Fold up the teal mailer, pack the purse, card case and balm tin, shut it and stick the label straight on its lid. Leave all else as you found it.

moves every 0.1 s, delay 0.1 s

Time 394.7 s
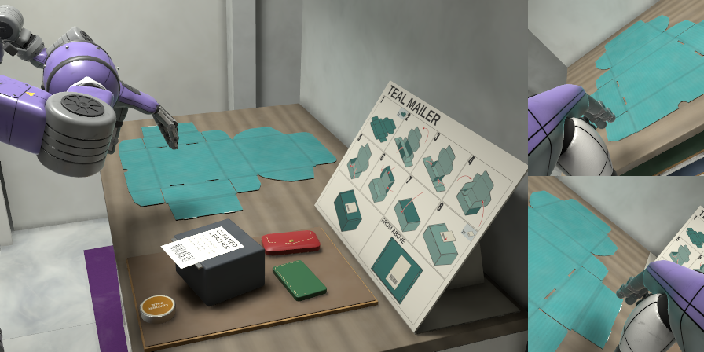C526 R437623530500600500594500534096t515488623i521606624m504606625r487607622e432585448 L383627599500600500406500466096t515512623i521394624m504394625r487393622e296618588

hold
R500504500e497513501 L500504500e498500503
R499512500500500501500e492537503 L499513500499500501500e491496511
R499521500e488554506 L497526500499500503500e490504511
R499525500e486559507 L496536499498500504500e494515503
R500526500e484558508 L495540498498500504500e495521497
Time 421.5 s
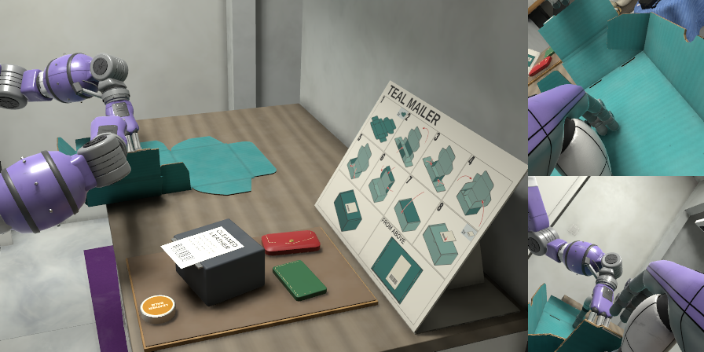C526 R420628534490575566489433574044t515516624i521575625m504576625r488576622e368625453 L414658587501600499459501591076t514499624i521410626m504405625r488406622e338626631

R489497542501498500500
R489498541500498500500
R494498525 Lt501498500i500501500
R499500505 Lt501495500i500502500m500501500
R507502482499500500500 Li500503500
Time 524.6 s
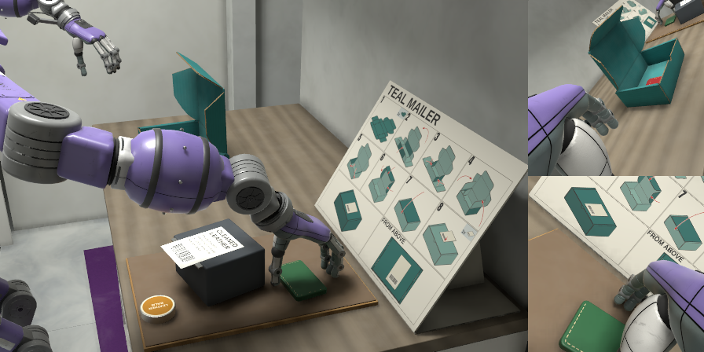C526 R513655466501600500592499540082t515498625i521595625m504596625r488595622e421586444 L389622652519598491413521545079t515500624i521406625m504406625r488405621e289569657

hold
R499503500
hold
Rt500502500i500497500m500497500r500498500
R499502499t500508500i500491500m500492500r500492500
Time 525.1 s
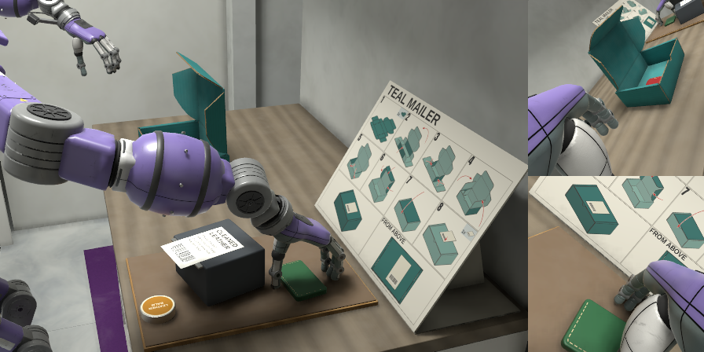C526 R513656467501600500592499540082t515498625i521595625m504596625r488595622e421586444 L389622652519598491413521545079t515500624i521406625m504406625r488405621e289569657

Rt500512500i500488500m500488500r500489500
R500501500t500512500i500488500m500488500r500489500
Rt500513500i500488500m500488500r500488500
Rt500512500i500488500m500488500r500488500
R500502500t500512500i500488500m500488500r500488500
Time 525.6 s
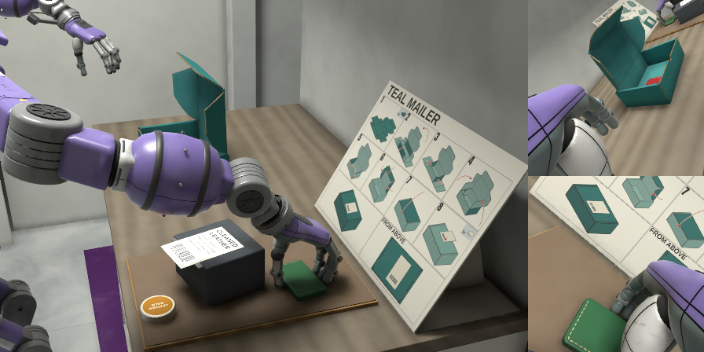C526 R513656466501600500592499540060t515505624i521579625m504582625r488581622e421586444 L389622652519598491413521545079t515500624i521406625m504406625r488405621e289569657

Rt500501500i500499500r500499500
Rt500509500i500497499m500501499r500498499
Rt501517499i500495498m501501499r500497499
Rt501522498i500491498m501499499r500498499
Rm500496499
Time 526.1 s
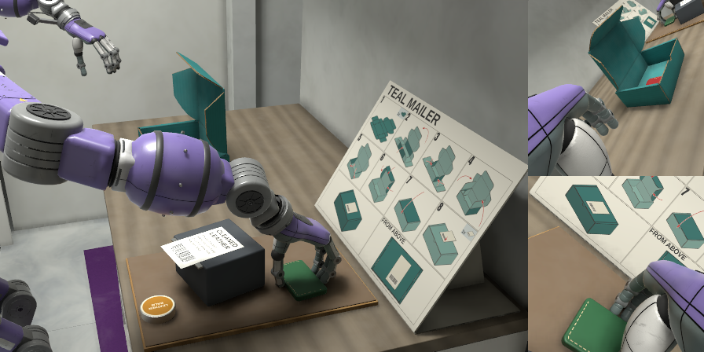C526 R513656466501600500592499540054t515507624i521576625m504577625r488575622e421586444 L389622652519598491413521545079t515500624i521406625m504406625r488405621e289569657

Ri500489498m500494499
Rm500495499
Rr500498500
R500500500t500521498
R500492500
R501480500
R500463501
R499453502
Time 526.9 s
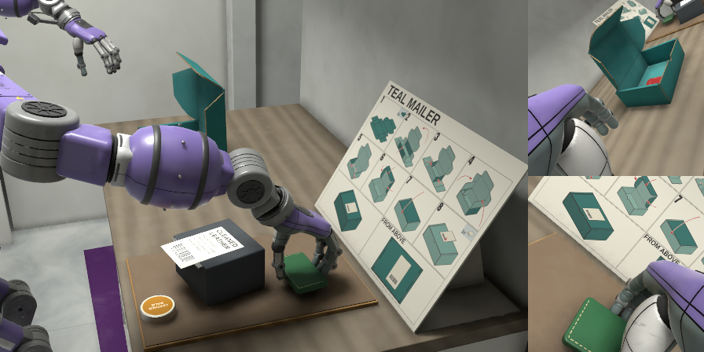C526 R513650467501600500592499540053t515508624i521576625m504576625r488576622e420585443 L389622652518598491413521545079t515500624i521406625m504406625r488405621e289569657

R494453506
R487459513
R476474525500499501500
R468490534
R465499537500499501500
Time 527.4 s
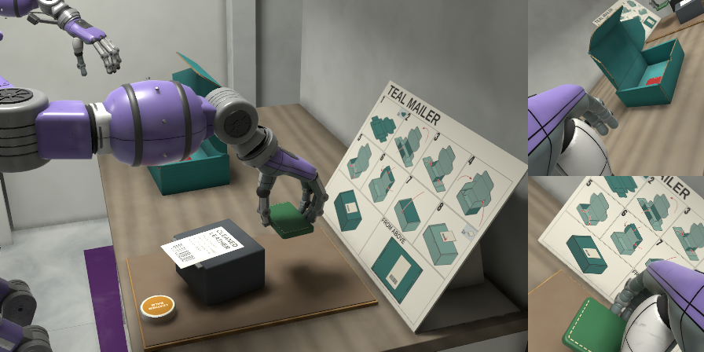C526 R507631473501600500591499540053t515508624i521576625m504576625r488576622e414579438 L389622652519598491413521545079t515500624i521406625m504406625r488405621e289569657

R464500538
R464500538500499502500
R464501538500498502500
R464501538
R465500537500499501500
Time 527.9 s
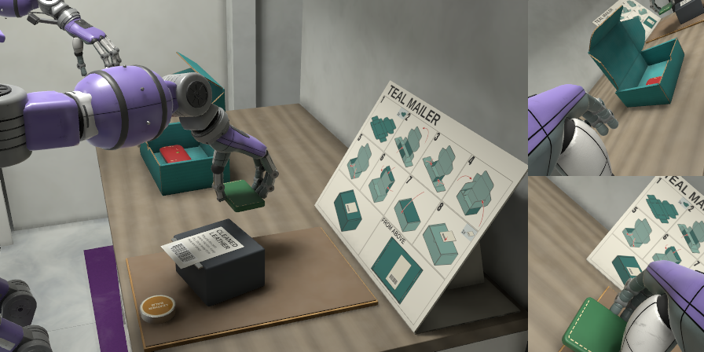C526 R485630496500600499591500542053t515508624i521576625m504576625r488576622e409576435 L389622652518598491413521545079t515500624i521406625m504406625r488405621e289569657

R464500538500499502500
R464500538500499502500
R465500538
R465500538500499501500
R465500540e524510518
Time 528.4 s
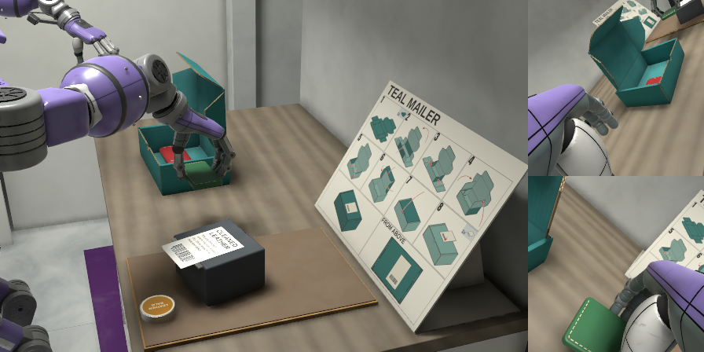C526 R468630515498600499590502543053t515508624i521576625m504576625r488576622e413578437 L389622652518598491413521545079t515500624i521406625m504406625r488405621e289569657

R468501541500499502500e528509523
R472501543
R476503545499499501500
R479503549
R482503549
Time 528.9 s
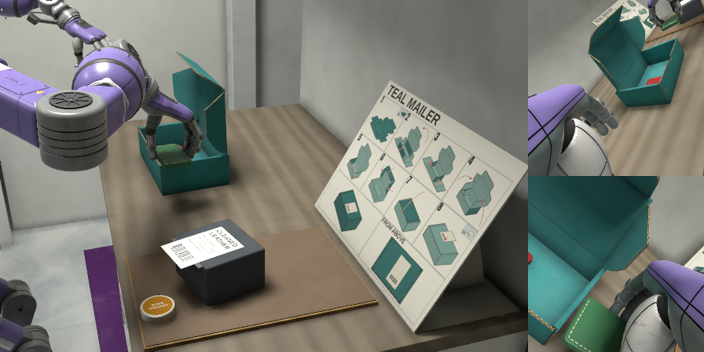C526 R450631541497600498589504545053t515508624i521576625m504576625r488576622e429585452 L389622652518598491413521545079t515500624i521406625m504406625r488405621e289569657

R488504549501500500500e527512555
R497505550501500499500
R509508548501501497500
R517514542502502497500
R516529525502503498500
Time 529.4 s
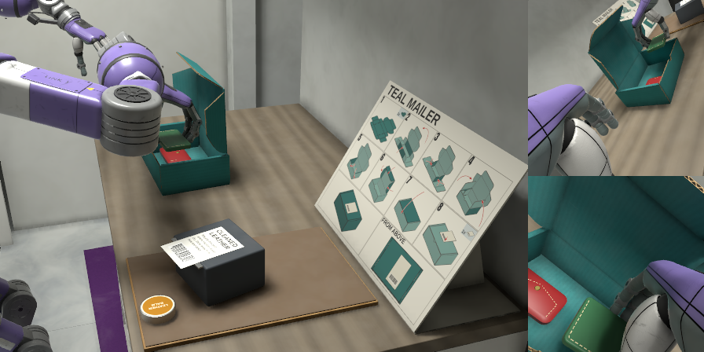C526 R450635568499600499590501544053t515508624i521576625m504576625r488576622e444592481 L389622652518598491413521545079t515500624i521406625m504406625r488405621e289569657

R512542508501503498500e496519506
R508545498e494517497
R505539494501501499500e494515493
R502528495
R501518497
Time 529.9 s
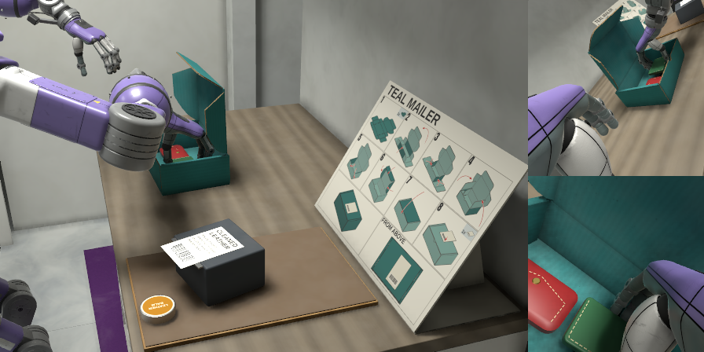C526 R455655571501600500592499540053t515508624i521576625m504576625r488576622e442601486 L389622652518598491413521545079t515500624i521406625m504406625r488405621e289569657

R500509499
R500504499
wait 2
Rt500510500i500495500m500497500r500498500
Rt500499500i500499500m500499500r500499500
Ri500501500m500501500r500501500
Rt500499500i500501500m500502500r500502500
Rt500499500i500502500m500503500r500503500
